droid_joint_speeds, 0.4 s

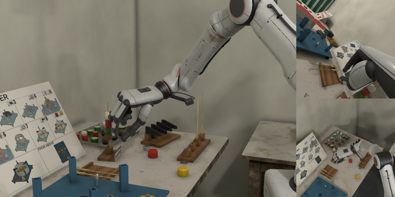R joints 57 46 84 49 82 -160, 602 -400 120, 45 11 -89, 72 54 43, 5, tips 21 48 176, 23 85 178, 9 62 106, -14 57 94, -30 56 85. Torso joints 530. Base. Camera 354 877 522, 12 -97 -21, -99 -12 0

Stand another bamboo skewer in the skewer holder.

[-0.26, 0.16, -0.38, -0.45, 0.03, -0.06, 0.97, 0.000, 0.000, 0.000, 0.000, 0.000, 0.000, 0.000, 0.000, 0.000, 0.000, 0.000, 0.000, 0.000, 0.000, 0.000, 0.000, 0.000, 0.000, 0.000]
